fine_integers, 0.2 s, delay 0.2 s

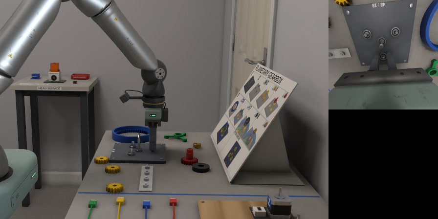R 469 244 31, 0 0 -100, 0 100 0, 21. Base. Camera 480 -973 422, 2 97 -22, 100 -1 2
46871,24354,3111,-24,-31415,15,2075,0,0,0

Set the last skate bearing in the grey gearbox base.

46845,24345,2206,-24,-31424,12,46,1,11,0
